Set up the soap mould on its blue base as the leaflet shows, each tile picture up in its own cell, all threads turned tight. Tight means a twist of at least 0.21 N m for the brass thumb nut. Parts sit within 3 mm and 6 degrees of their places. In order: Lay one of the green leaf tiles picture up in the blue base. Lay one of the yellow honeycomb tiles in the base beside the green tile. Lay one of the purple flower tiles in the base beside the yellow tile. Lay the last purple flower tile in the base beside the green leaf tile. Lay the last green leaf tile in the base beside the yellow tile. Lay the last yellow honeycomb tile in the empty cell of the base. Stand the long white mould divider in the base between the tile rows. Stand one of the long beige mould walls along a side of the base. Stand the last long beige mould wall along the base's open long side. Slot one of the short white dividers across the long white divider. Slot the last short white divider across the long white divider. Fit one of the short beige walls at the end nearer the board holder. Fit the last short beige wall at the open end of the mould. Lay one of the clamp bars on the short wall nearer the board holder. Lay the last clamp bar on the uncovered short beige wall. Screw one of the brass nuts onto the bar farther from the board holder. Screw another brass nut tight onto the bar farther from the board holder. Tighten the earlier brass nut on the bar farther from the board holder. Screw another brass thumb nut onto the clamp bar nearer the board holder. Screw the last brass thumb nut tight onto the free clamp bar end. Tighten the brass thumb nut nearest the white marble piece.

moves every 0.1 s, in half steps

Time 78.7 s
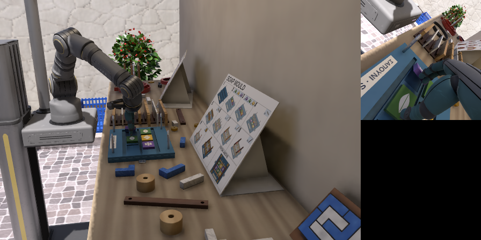C518 R452607541501600501484499599062t513503604i517578605m504578607e399527552

Ri500501499m500503499
Ri500501500
R503502503i500501500m500503499
R502502502i500500501
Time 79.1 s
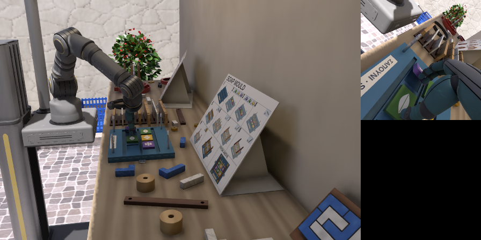C518 R452607542501600501484500599060t513503604i518577605m504576606e399526552

R502500500i500499500
R502498500m499502500
R502498498i500498500m499501500
R502496498i500498500
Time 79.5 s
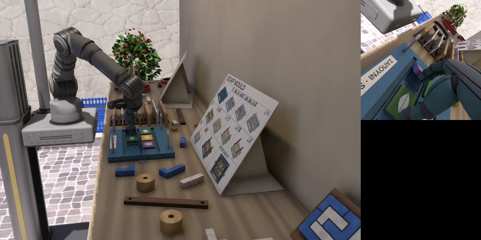C518 R453607541501600500484500599060t513503604i518576605m503577605e399526552

R502496498m500498500
Rt500501500m500497500
Rm500497500
R502500500
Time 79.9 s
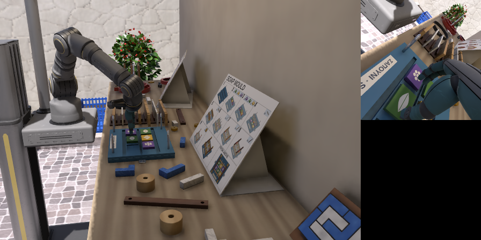C518 R453606541501600500484500599058t513504604i518574605m503575605e399526552

Rt500501500m500499500
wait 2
R497506513496500501500
R491512524494500499500
R489518533492500500500
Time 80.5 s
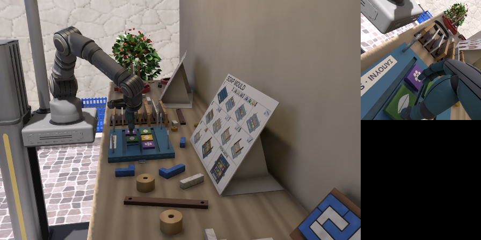C518 R452607543501600498484502599057t513504604i518574605m503574605e399525553

R488520531492500500500
R492522520
R496520511
hold
